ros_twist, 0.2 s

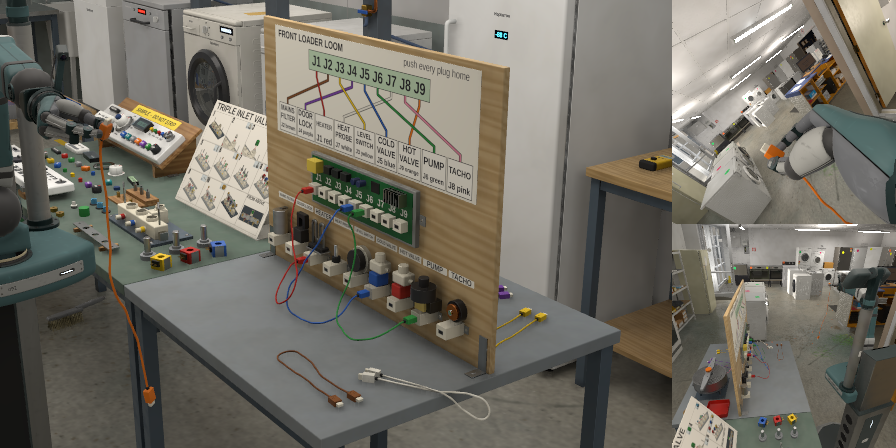R 699 -134 610, 91 38 -18, 38 -93 -5, 5, tips 16 32 125, 16 59 125, 7 45 63. Base. Camera 2029 -994 995, -65 68 -33, 72 69 -1

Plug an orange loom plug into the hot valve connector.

twist: {linear: {x: 0.000, y: 0.000, z: 0.000}, angular: {x: 0.00, y: 0.00, z: 0.00}}
gripper: {position: 0.000}
thumb: {thumb_x: 0.000, thumb_y: 0.000, thumb_z: 0.000}
index: {index_x: 0.000, index_y: 0.000, index_z: 0.000}
middle: {middle_x: 0.000, middle_y: 0.000, middle_z: 0.000}
cmd_vel: {linear: {x: 0.000, y: 0.000}, angular: {z: 0.00}}
